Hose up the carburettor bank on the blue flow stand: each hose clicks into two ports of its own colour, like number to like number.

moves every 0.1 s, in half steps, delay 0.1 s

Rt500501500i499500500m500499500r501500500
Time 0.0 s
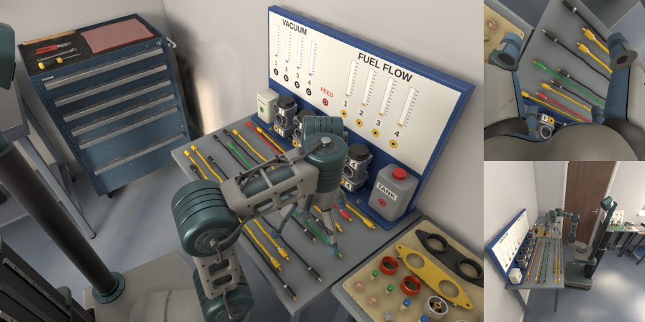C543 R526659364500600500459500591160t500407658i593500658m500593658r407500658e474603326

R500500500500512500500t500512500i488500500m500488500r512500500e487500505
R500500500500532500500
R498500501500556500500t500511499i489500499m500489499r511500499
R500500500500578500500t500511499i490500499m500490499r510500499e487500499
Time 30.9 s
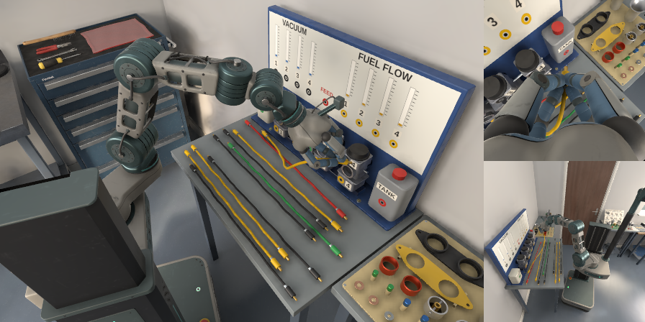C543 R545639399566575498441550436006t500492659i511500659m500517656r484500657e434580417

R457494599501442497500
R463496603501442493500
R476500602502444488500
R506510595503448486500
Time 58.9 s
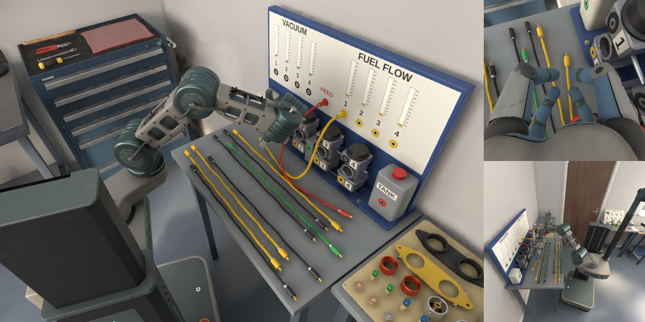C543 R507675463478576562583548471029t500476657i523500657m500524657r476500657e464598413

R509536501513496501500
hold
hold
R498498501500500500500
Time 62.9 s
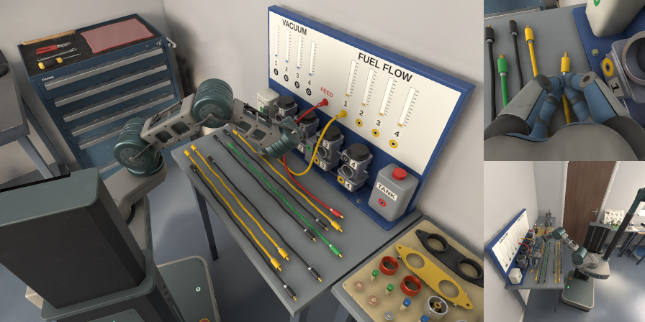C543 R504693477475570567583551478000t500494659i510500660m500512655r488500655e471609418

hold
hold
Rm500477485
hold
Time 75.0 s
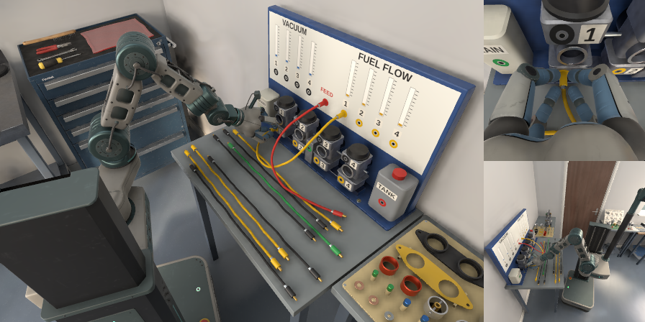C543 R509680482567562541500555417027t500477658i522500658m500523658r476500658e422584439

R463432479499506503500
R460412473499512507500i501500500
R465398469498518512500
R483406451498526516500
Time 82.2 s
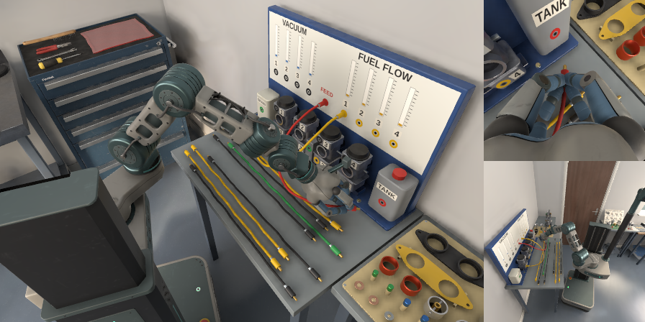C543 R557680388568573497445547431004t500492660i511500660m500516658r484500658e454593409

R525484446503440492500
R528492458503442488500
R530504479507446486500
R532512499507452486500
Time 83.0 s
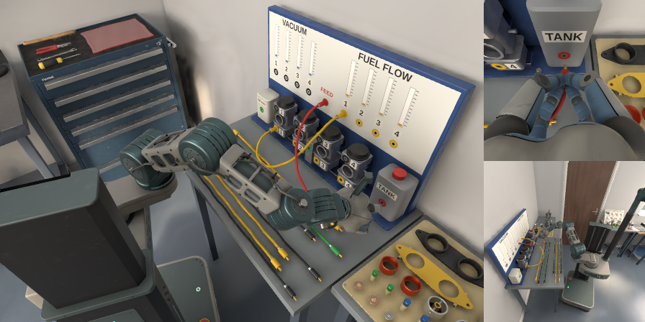C543 R570680383564564542501554416004t500492660i511500660m500516658r485500658e471608376

hold
hold
R509502507499496503500
R518502512497494503500
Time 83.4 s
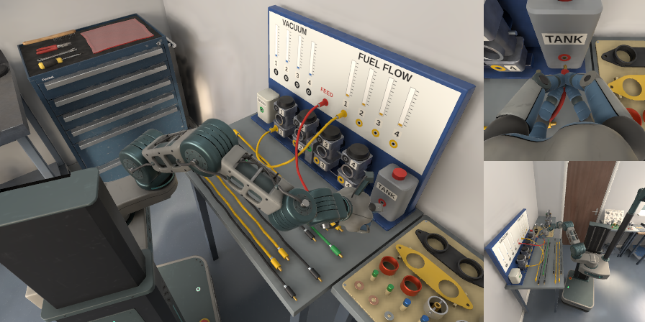C543 R571679383564564542501554416004t500492660i511500660m500516658r485500658e471608376

R520502511497496503500
R518498512
R515498511
R514500512
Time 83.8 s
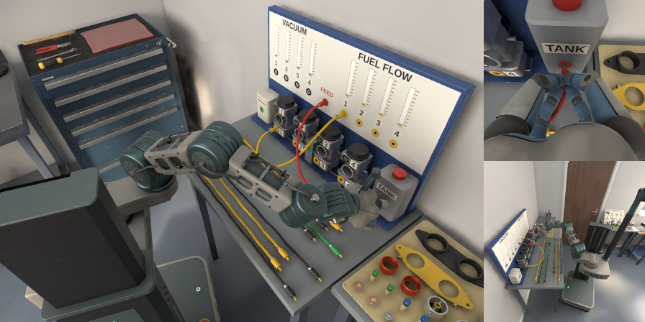C543 R575680386562566543502553415004t500492659i511500660m500516658r484500658e475611376

hold
hold
R506500508
hold
hold
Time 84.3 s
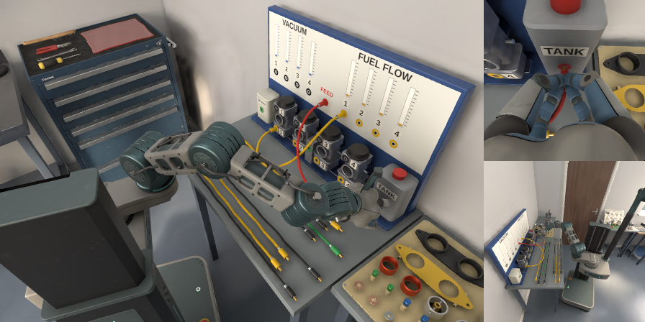C543 R575680386562566542502553415004t500492659i511500660m500516658r484500658e475611376

R508500509
R513498514
R517498519
R518498523
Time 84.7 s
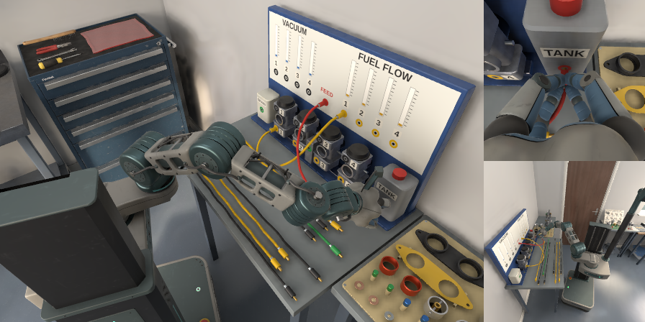C543 R576680386562566542502553415004t500492659i511500660m500516658r484500658e476611376

R522498526501498497500
R522498527
R518500523
hold
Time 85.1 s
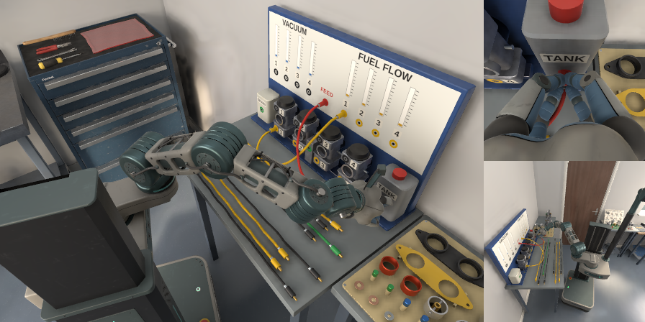C543 R578679387561567542501553415005t500492659i511500660m500516658r484500658e477612377

hold
R507500510
R497500499t500503496i493500495m500495497r506500497
R497498497t500492498i504500497m500502499r498500499
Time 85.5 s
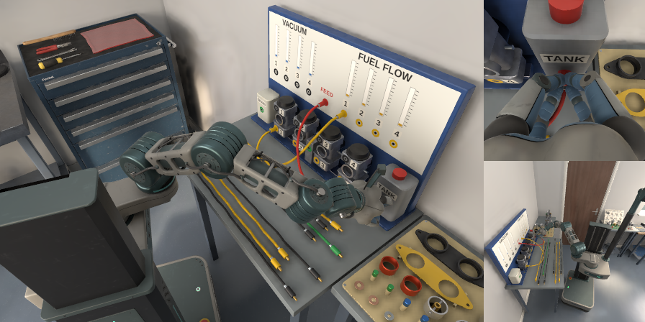C543 R577679387561567542502553415005t500492659i511500660m500516658r484500658e477612377

R497494497t500484499i511500498m500507500r493500500
R491482493t500486500i511500499m500507500r493500500
R480468484m500506500
R468444477500506504500m500503500
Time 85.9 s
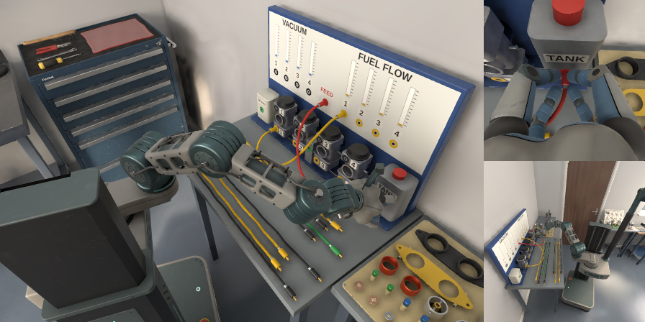C543 R576677387562566543503553415025t500478658i521500658m500522657r478500658e476611376

R457422475499514509500i502500500m500501500
R449406476498524516500
R442406481499536524500
R434428489502544530500
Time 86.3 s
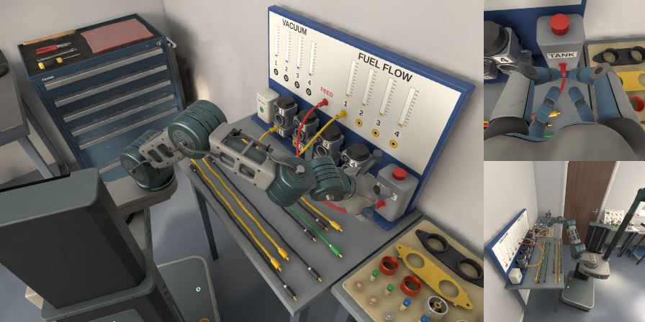C543 R567660380561571534487552415029t500476658i523500658m500524657r476500658e467599379

R428456500500550530500
R424478506500552530500
R421490509499554529500
R423498507498556527500
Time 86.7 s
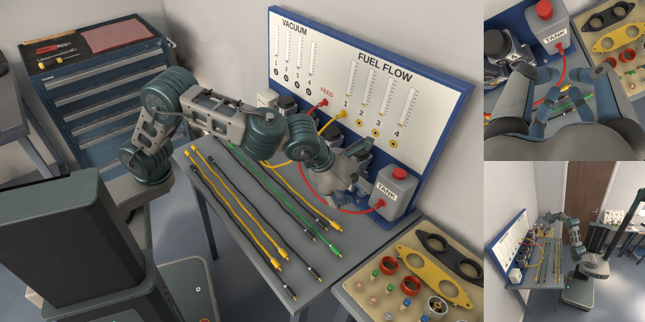C543 R552652379554583514448546428029t500476658i523500658m500524657r476500658e453587393

R421500509497558523500
R422500511495558519500
R424502510492558517500
R431510506489560509500
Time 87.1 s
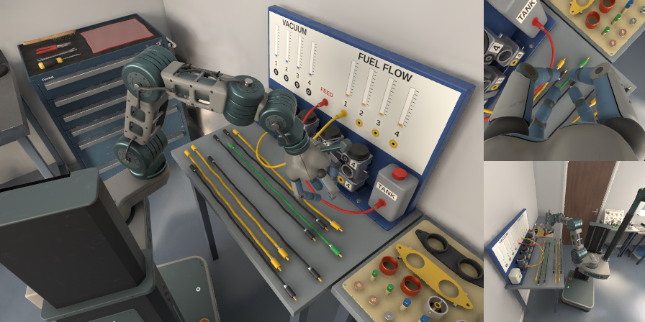C543 R535652380543590492418535455029t500476658i523500658m500524657r476500658e442581407

R442520501483558501500
R461536495476552489500
R483554485469546478500
R505572476466536471500
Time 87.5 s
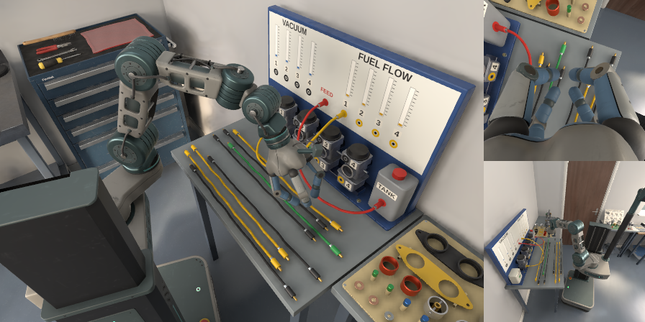C543 R525659378539584462408537488029t500476658i524500658m500524657r476500658e435581420

R518582471467528468500
R521582472479516476500
R518576477
R513570484497500497500
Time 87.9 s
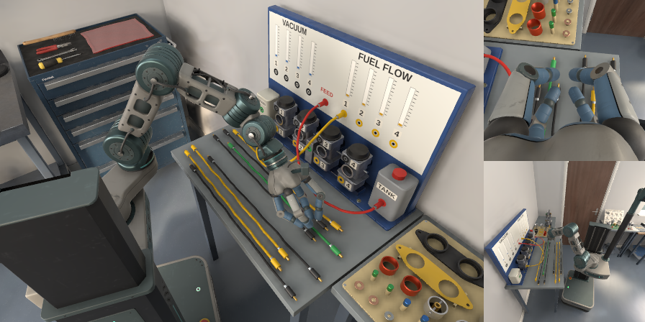C543 R528673372545570445414551494029t500476658i524500658m500524657r476500658e442587423

R508564494
R509552507
R517538515
R526520521
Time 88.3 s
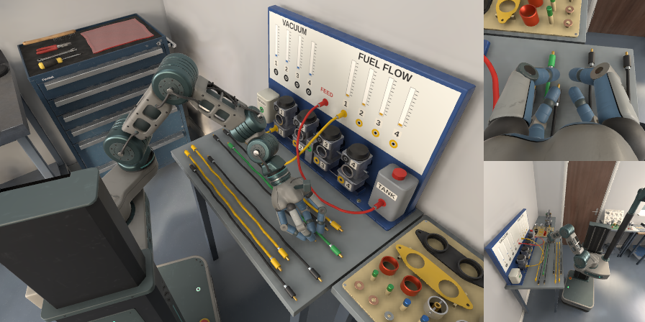C543 R532686372546570444414551493029t500476658i524500658m500524657r476500658e452594422

R532508525
R536500528
R536498528
R534500529
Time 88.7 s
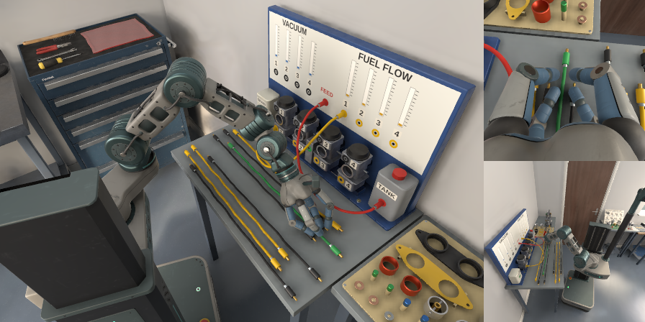C543 R538687377546570444414551493029t500476658i524500658m500524657r476500658e455597424

R533500527
R535500526
R536498528
R535500526
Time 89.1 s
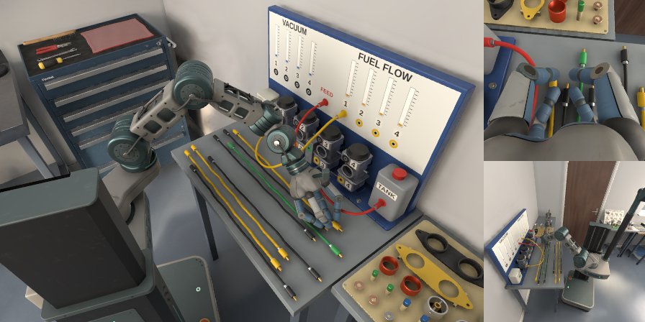C543 R545687383545570445414551493029t500476658i524500658m500524657r476500658e459601427

R529500522
R512500508
R494500496
R490498491t500499500
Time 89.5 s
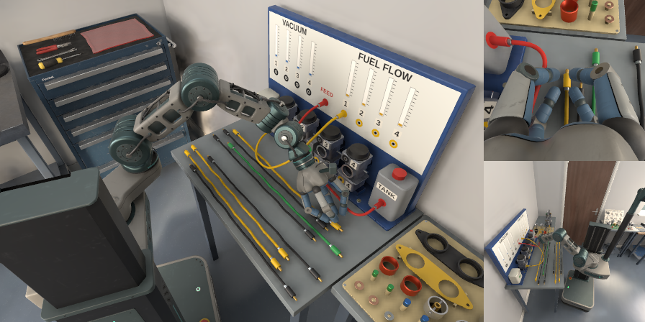C543 R549688387545570444414551493028t500477658i524500658m500524657r476500658e462604429

hold
Rt500499499
hold
R502500499500498500500
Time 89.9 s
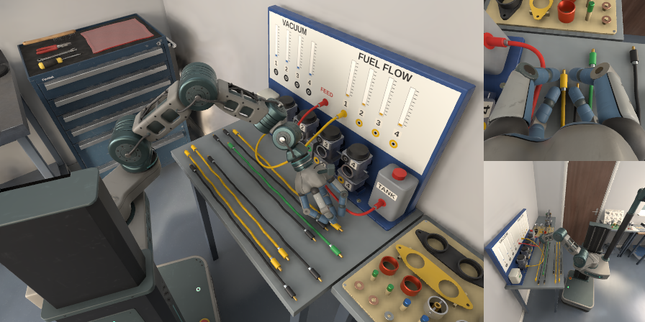C543 R548687386546570445414551493028t500477657i524500658m500524657r476500658e461603429

R508500494500488500500
R514502487501478502500t500499501
R513508486500478500500
R511516491500482500500
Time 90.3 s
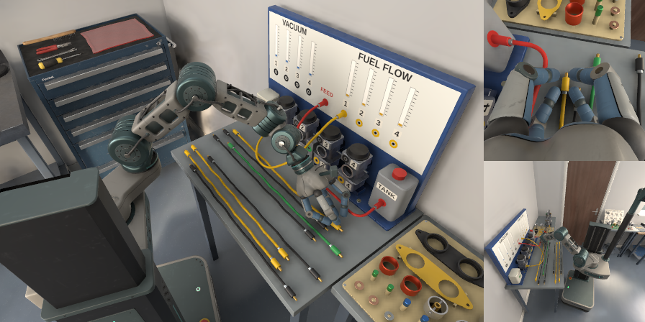C543 R551688384552570450415551483028t500477657i524500658m500524657r476500658e461601425

R515514505500490500500
R520506511t500498501
R522502517
R518500516
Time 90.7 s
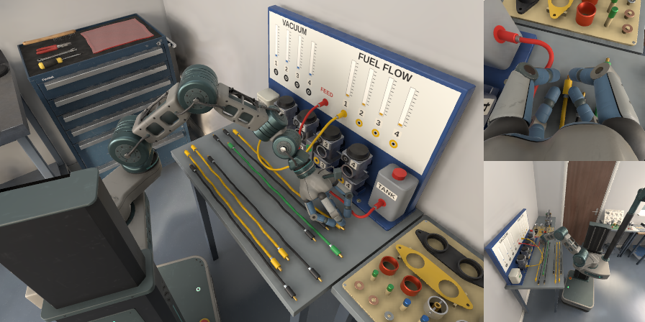C543 R554690386554570453416550479027t500477657i524500658m500523657r476500658e463603425

R503500516
R487504514
R483512511t500497502
R491522504
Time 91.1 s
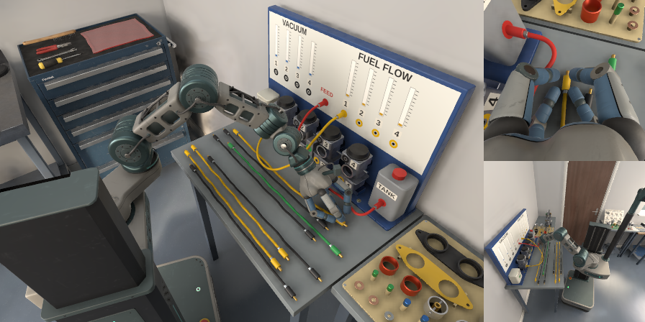C543 R553690389554570453416551479028t500477657i524500658m500523657r476500658e462603427

R498518501t500498501
hold
Rt500507499i494500500m500498501r503500501
R500508500
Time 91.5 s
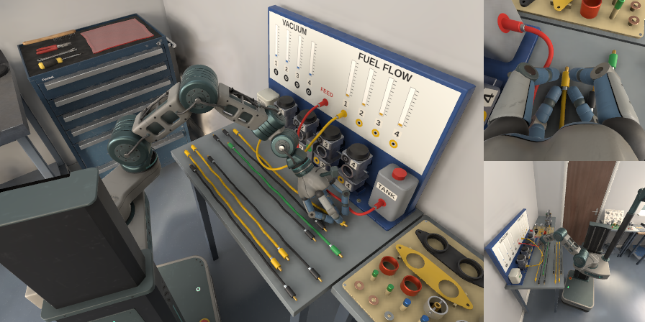C543 R552692389554569453417551479026t500476658i523500658m500521656r479500656e462604427

Rt500506499m500498501r502500501
Rt500505500i494500500m500498502r503500501
Rt500504500i494500500m500498501r503500501
Rt500504500i494500500m500497501r503500501
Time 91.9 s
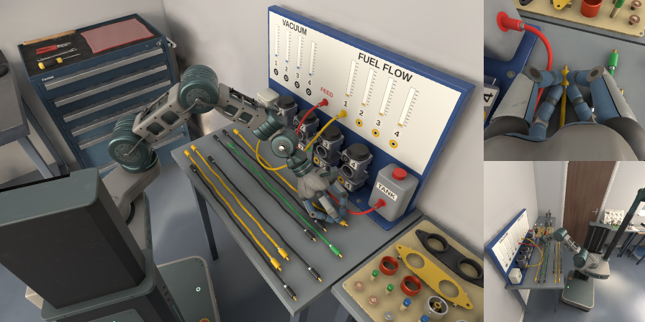C543 R552693389554569453416551479013t500485657i516500658m500517657r484500657e462604427

Rt500505500i494500499m500496500r505500500
Rt500505500i494500500m500495500r500500499
Rt500505500i494500499m500500499r500500499
Rt500506499i494500499m500500499
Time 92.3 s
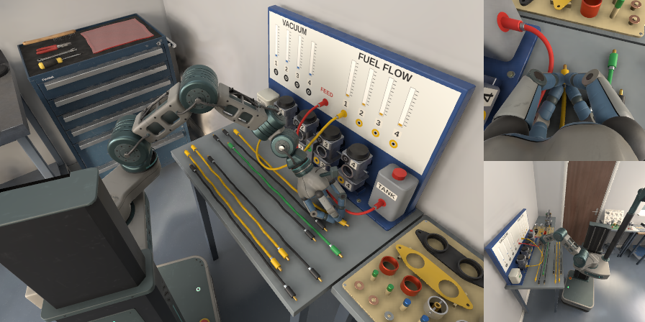C543 R552693389554569453417551479007t500489658i511500659m500515658r484500658e462604427

Rt500507500i492500499
Rt500508499
Rt500506498i494500497m500499500r501500500
Rt500511494i485500492m500490496r510500496
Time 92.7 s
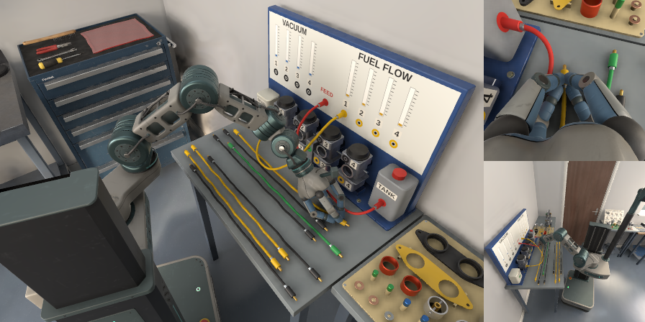C543 R552693389554569453417551479006t500491661i511500661m500516657r484500657e462604427

hold
hold
hold
hold
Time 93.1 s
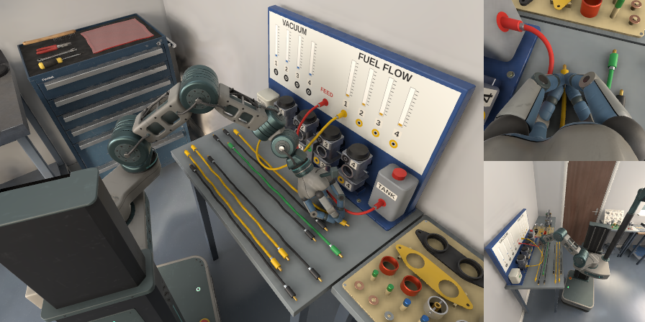C543 R552693389554569453417551479005t500491660i510500660m500515657r485500657e462604427

hold
hold
R485496485
R469488468
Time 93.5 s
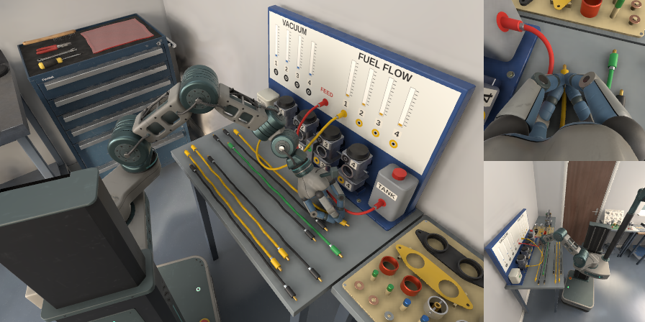C543 R551693388554569453416551479005t500491660i510500660m500515658r485500657e462603427

R460480456
R462474455
R467466462
R470452469
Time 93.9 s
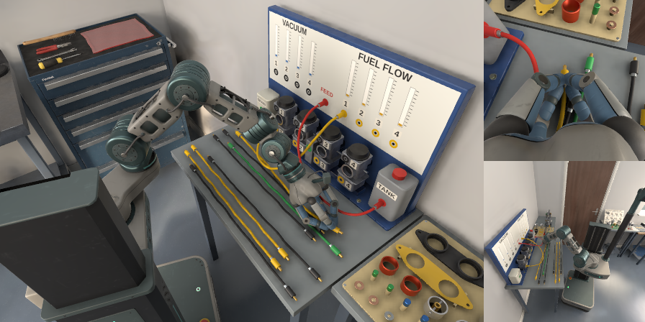C543 R545688380554569453416551479005t500491660i510500660m500515658r485500658e457598423

R479432485501498502500
R483414501501496502500
R475406517502490504500
R462408533503484507500
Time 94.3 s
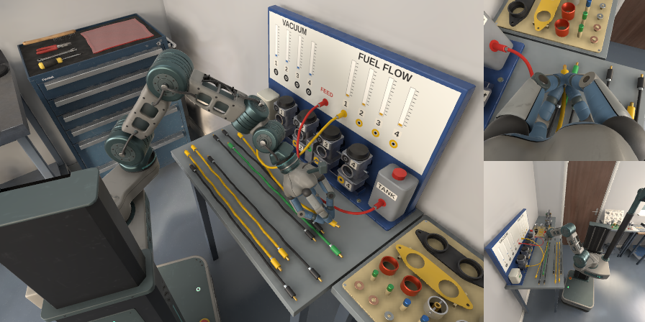C543 R540673378555570454417550477005t500491660i510500660m500515658r485500658e448590421

R453410544505476511500
R454414550507466510500
R462424549507456510500
R473436548507448512500
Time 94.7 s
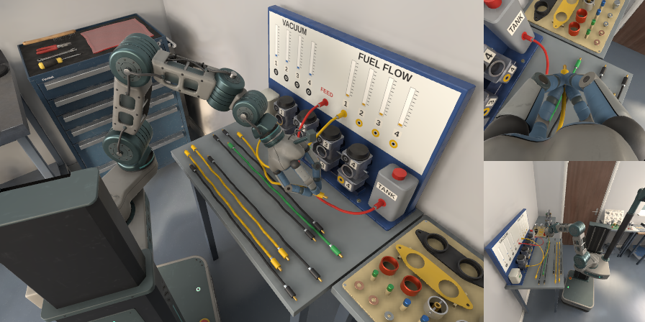C543 R530654388558575468420546461005t500491660i510500660m500515658r485500658e430580423

R484450544508442509500
R490460539508440503500
R493464535507440497500
R498466536506440493500
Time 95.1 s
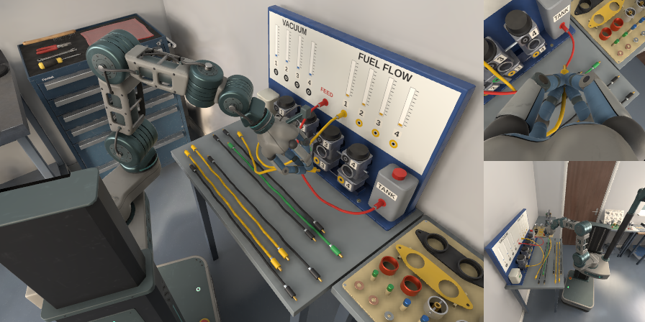C543 R527644397562578497440545434005t500491660i510500660m500515658r485500658e420576421

R509472542506440489500
R525478548507442486500
R552490556506450484500
R577502563504460483500
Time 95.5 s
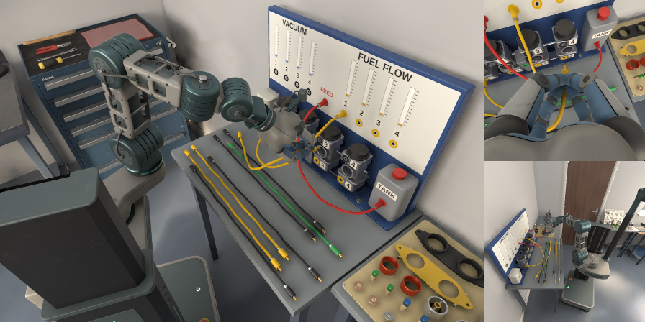C543 R531638409564572528479551417005t500491660i510500660m500515658r485500658e426577413

R590514564503470486500
R593518560503480488500
R590520553504486490500
R581518548503488492500
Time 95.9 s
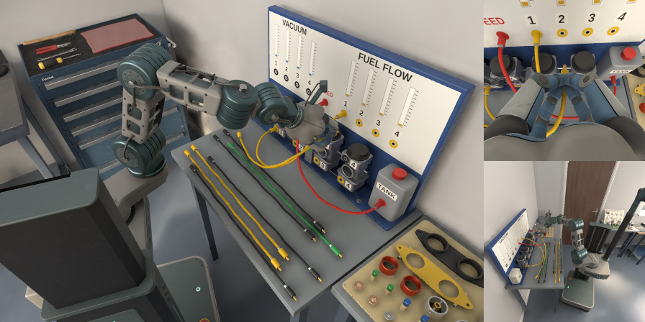C543 R547640422564566540497554416005t500491660i510500660m500515658r485500658e439580409

R565514540502492495500
R549510529
R527506517501500497500
hold
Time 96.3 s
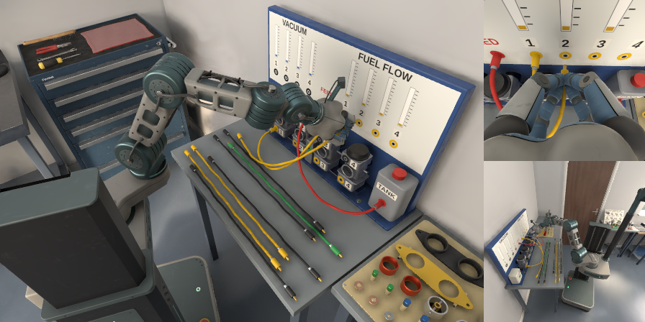C543 R560643430563564543502554416005t500491660i510500660m500515658r485500658e452586408

R502500499
hold
R503500501
R509500507499500503500
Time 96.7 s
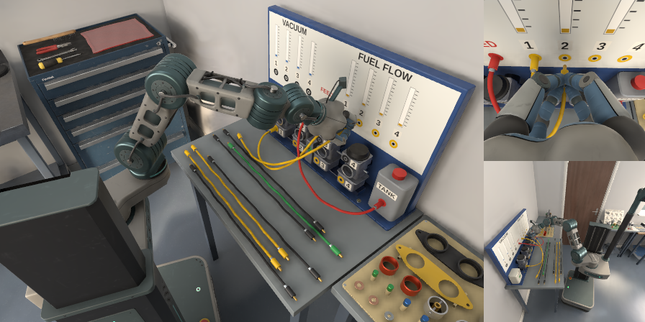C543 R560643430564564543502555416005t500491660i510500660m500515658r485500658e452586408

R517500510496500506500
R520502511
R517502510
R514500513
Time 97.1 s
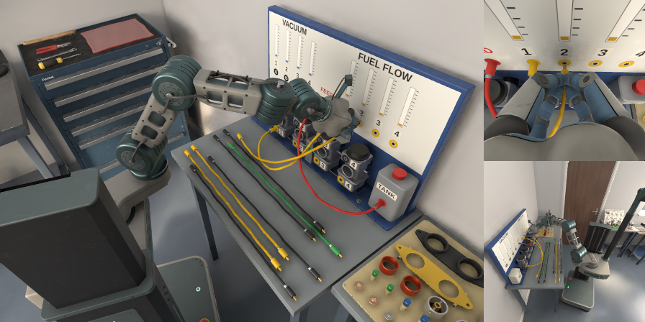C543 R564644432562566542501553415005t500491660i510500660m500515658r485500658e455588408

R514500512
R510500509
R508500508
hold
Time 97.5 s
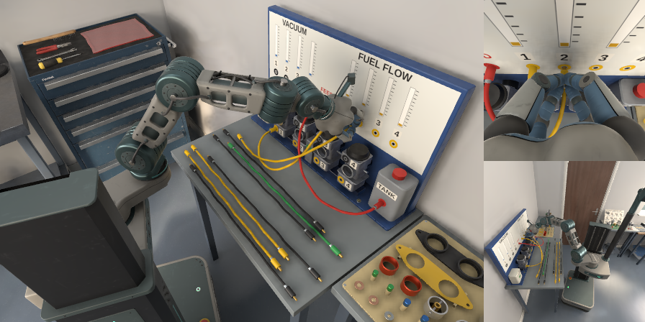C543 R565643433562567542501553415005t500491660i510500660m500515658r485500658e457589408

hold
R511500511
R520498516
R525498522
